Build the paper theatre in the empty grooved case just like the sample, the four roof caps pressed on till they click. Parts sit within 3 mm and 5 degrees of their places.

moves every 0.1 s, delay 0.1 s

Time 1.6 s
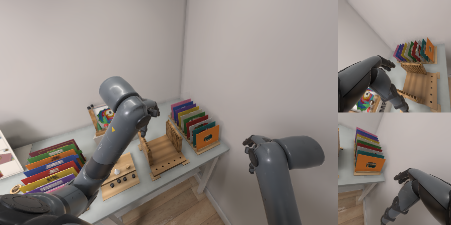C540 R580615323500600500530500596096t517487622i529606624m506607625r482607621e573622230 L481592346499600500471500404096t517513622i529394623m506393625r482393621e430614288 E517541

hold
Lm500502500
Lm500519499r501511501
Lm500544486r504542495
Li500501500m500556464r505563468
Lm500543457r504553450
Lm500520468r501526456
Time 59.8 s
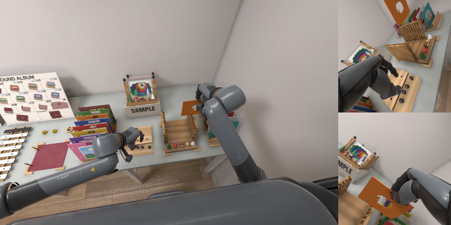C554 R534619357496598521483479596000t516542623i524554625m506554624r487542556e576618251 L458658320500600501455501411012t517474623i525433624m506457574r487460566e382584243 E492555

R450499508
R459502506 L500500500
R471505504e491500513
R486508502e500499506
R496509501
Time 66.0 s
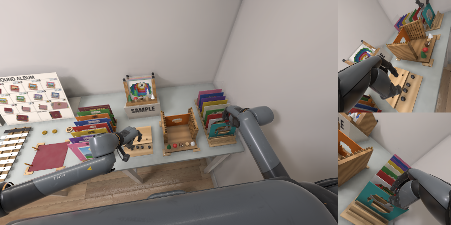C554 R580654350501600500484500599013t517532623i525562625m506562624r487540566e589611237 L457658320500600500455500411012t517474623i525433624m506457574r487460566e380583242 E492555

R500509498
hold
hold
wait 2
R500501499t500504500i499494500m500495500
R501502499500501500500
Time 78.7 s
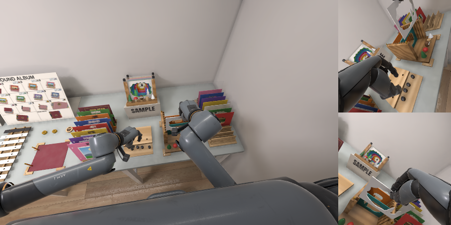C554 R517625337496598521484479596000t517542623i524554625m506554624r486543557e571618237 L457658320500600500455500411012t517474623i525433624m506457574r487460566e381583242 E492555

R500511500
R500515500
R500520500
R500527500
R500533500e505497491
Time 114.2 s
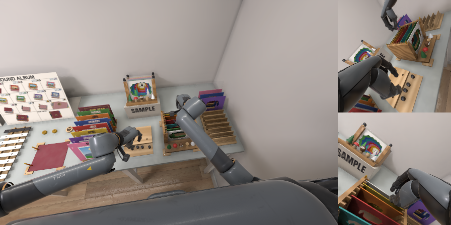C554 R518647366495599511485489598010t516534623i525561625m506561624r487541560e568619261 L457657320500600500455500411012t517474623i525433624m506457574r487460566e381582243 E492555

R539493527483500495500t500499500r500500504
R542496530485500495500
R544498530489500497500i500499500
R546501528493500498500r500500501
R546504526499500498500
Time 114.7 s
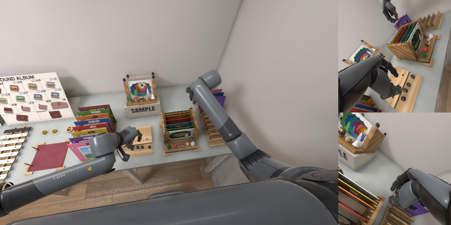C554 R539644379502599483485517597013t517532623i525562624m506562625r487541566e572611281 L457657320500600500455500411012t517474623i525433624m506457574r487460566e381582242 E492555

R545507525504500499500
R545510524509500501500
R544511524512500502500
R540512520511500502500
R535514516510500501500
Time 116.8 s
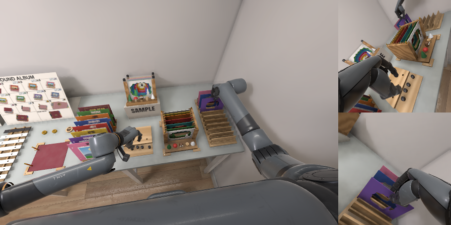C554 R573659396500600501485499599000t517537624i524555625m506554625r487540567e581607283 L457657320500600500455500411012t517474623i525433624m506457574r487460566e381582242 E492555

R501499500t502515494i499493497m500493496r500500499
R501492501t504529485i499487493m500487491r500500497
R500484503t506538478i499481490m500482488
R499475505t506535480r500500497
R499470504m500482489r500500497
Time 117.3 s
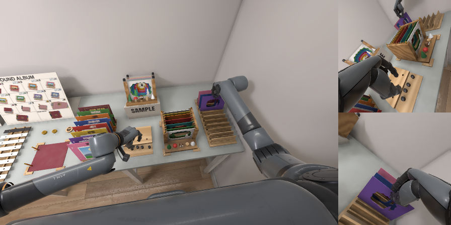C554 R573654397500600501485499599000t517541622i524553624m506553624r487540564e581607283 L457657320500600500455500411012t517474623i525433624m506457574r487460566e380582242 E492555

R497463497503500501500r500500497
R495459488507500502500r500500497
R493457480509500502500
R490456476509499503500r500501497
R483461473508499502500
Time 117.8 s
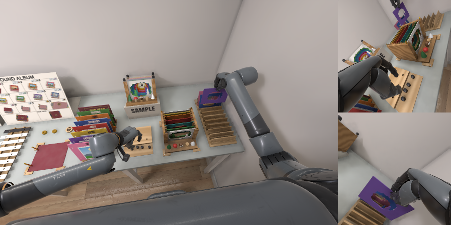C554 R570633392498599512485488598000t517541622i524553624m506553624r487541560e585608278 L457657320500600500455500411012t517474623i525433624m506457574r487460566e380582242 E492555

R476467472507499502500
R467477470505499502500r500501498
R462486470503500501500
R459494470
R457498471
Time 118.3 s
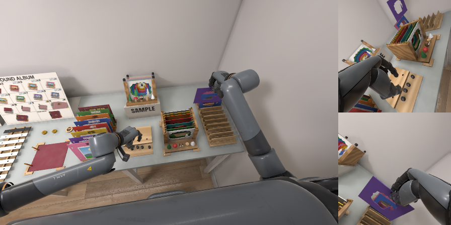C554 R555620377496597522484478596000t517541622i524553624m506553624r486542557e584613265 L457657320500600500455500411012t517474623i525433624m506457574r487460566e380582242 E492555

R457500472
R458500472
R458500472
R458500472
R459500473
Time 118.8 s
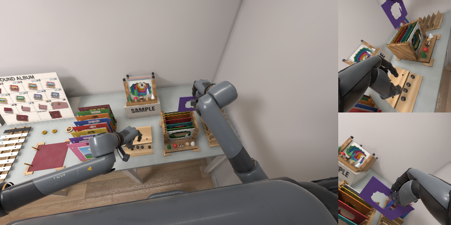C554 R531620361496598522484478596000t517541622i524553624m506553624r486542556e575617257 L457657320500600500455500411012t517474623i525433624m506457574r487460566e381582242 E492555

R462500476
R470503481
R479506487500499500500
R490509493
R497509497
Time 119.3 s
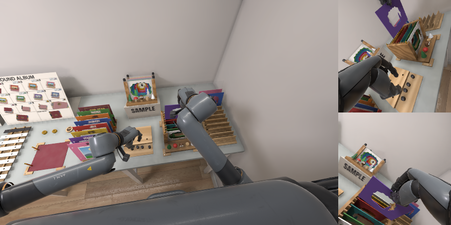C554 R515622351496598522484478596000t517541622i524553624m506553624r486542556e568620253 L457657320500600500455500411012t517474623i525433624m506457574r487460566e381582242 E492555

R500506500
R500503500
hold
R500500500
hold
hold
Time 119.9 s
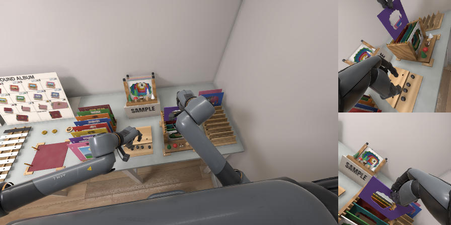C554 R515624351496598521483478596000t517541622i524553624m506553624r486542556e568620251 L457657320500600500455500411012t517474623i525433624m506457574r487460566e381582242 E492555

R500504501500498499500e506499502
R500508501500497498500
R500511501500497498500
R500513500
R500518499
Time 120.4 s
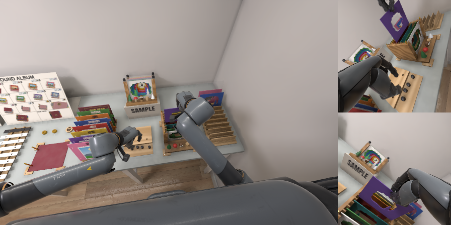C554 R515628351498598521479479596000t517541622i524553624m506553624r486542556e570619251 L457657320500600500455500411012t517474623i525433624m506457574r487460566e380582242 E492555

R500523499
R499532500
R499538500
R500537500
R500533500
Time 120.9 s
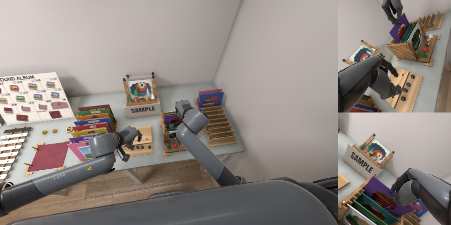C554 R515644351498598521479479596000t517541622i524553624m506552624r486542556e571619246 L457657320500600500455500411012t517474623i525433624m506457574r487460566e381582242 E492555

R500525500
R500519499
R500510500
Rt506533481i498480490m500482489r500501500
hold
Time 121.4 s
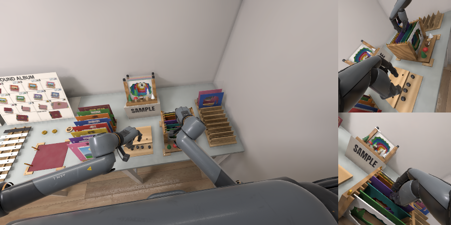C554 R515654351498598521480479596000t517541622i524553624m506552624r486542556e571619244 L457657320500600500455500411012t517474623i525433624m506457574r487460566e381582242 E492555

hold
R500499500t503518493i499490496m500490495
Rt500500501i500499500m500499500r500499500
R500499500t500499500i500501500m500501500
R500498500t500499500i500502500m500502500
R501492500499500500500t500499499i500502499m500502499
R504485501497500500500t500498499i500502499m500502499
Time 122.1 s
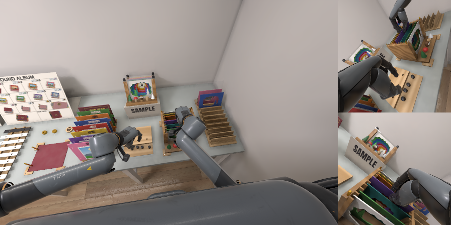C554 R515653351498598521480479596000t517538623i524556624m506555625r486542556e571619244 L457657320500600500455500411012t517474623i525433624m506457574r487460566e381582242 E492555

R510482505492500499500t500494500i501505500m500506500r500499504
R517483509488501498500r500499505
R524487519485501497500t500496501r500500506e506496537
R529490529484501497500m500502500r500499506e505494546
R532493537485502497500i500501500r500499505e503491550
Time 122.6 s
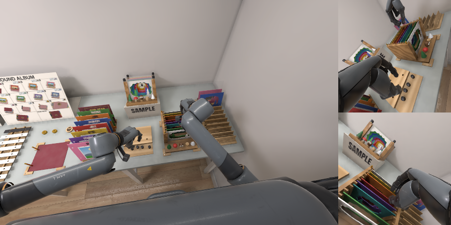C554 R524645357501600502480498598012t517532623i525561624m506561624r487541562e573619255 L457657320500600501455500411012t517474623i525433624m506457574r487460566e381583243 E492555

R533496540486503497500
R534497540488502498500r500500502
R535498540491502498500
R536501539
R536504538
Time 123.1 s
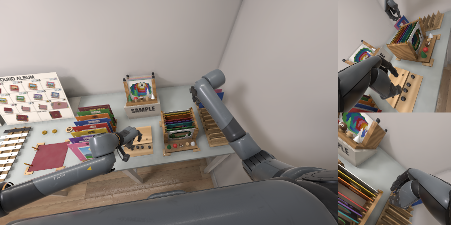C554 R542643377504598480485520597013t517532623i525562624m506561624r487540567e574612279 L457657320500600500455500411012t517474623i525433624m506457574r487460566e381582242 E492555

R536507535504501500500
R536508534508501501500
R537510534510500501500
R537511533511500501500
R533512529511500501500
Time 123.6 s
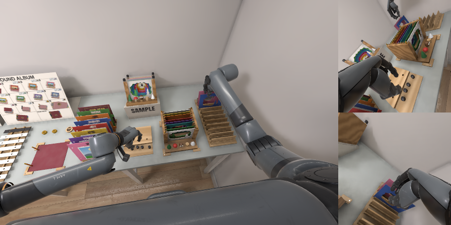C554 R562647397502599489485511598013t517532623i525562624m506561624r487541567e577605289 L457657320500600500455500411012t517474623i525433624m506457574r487460566e381582242 E492555

R528513524510500501500
R518516513
R508518502503500500500
R502518497502500500500
R501515495
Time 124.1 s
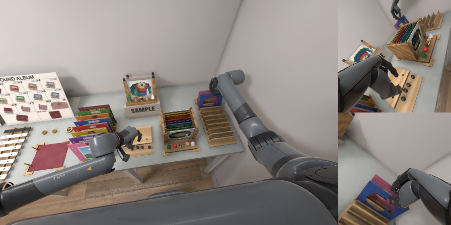C554 R572655405500600500485500599013t517532623i525562624m506561624r487541567e578602292 L457657320500600500455500411012t517474623i525433624m506457574r487460566e380582242 E492555

R500510497
hold
hold
R500500499
hold
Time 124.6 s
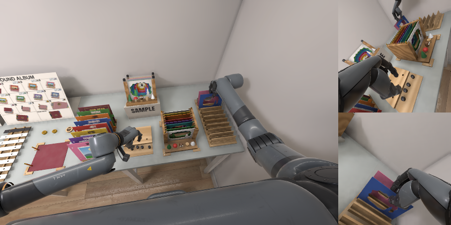C554 R572658404500600501486499599013t517532623i525562624m506561624r487541567e578603291 L457657320500600500455500411012t517474623i525433624m506457574r487460566e380582242 E492555

hold
hold
Rt500505500i500496500m500496500
R500500499
Ri500496500m500495500
Rt500504500i500496500m500495500
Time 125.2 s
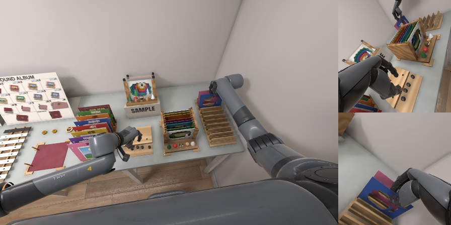C554 R572658403500600501486499599007t517535624i525559624m506559624r487541567e578604291 L457657320500600500455500411012t517474623i525433624m506457574r487460566e381582242 E492555

Rt500504500i500496500m500495500
Rt500504500i500496500m500495500
Rt500499500i500495500m500500499
R500499500t502514494i500494497m500494496r500500499
R500492502t504529486i499488494m500487492r500500497
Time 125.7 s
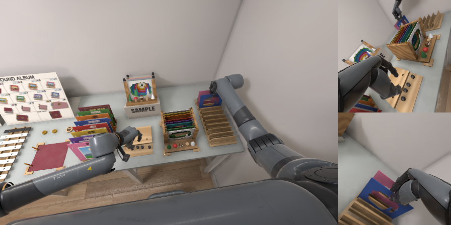C554 R572658403500600501486499599000t517538624i524554625m506554625r487541567e578604291 L457657320500600500455500411012t517474623i525433624m506457574r487460566e381582242 E492555

R500482504t506539478i499483491m500482490
R499472505t506536479m500482490r500500497
R499467503501500500500t506535480i499482491r500500497
R497461493504500501500r500500497
R495459481507499502500r500500497
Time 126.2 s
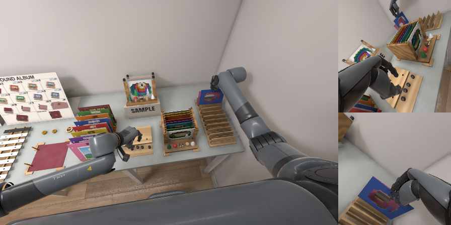C554 R572648405500600502485498599000t516542622i524554624m506553624r487541563e580602292 L457657320500600500455500411012t517474623i525433624m506457574r487460566e381582242 E492555

R493457472509499503500
R491457468509499503500r500500497
R484462465508499502500
R477471464507499501500
R469481463504499501500r500501498
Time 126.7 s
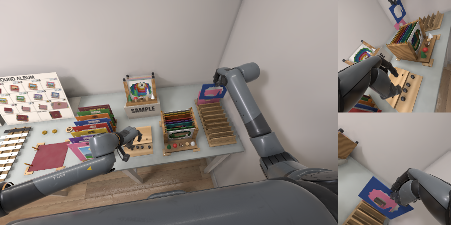C554 R566625392497598517484483597000t516542622i524554624m506553624r487541559e585608276 L457657320500600500455500411012t517474623i525433624m506457574r487460566e380582243 E492555

R464488462502500501500
R461495462
R460499463r500502499
R459500464
R459500464
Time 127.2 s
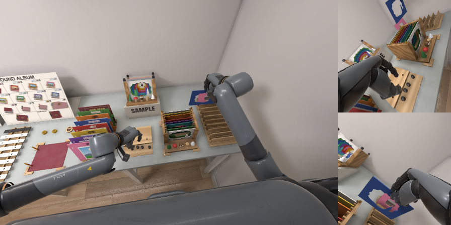C554 R548620372496597522484478596000t516542622i524554624m506553624r487542556e581615261 L457657320500600500455500411012t517474623i525433624m506457574r487460566e381582242 E492555

R459500463
R459500463
R461500465
R464501468
R471503474
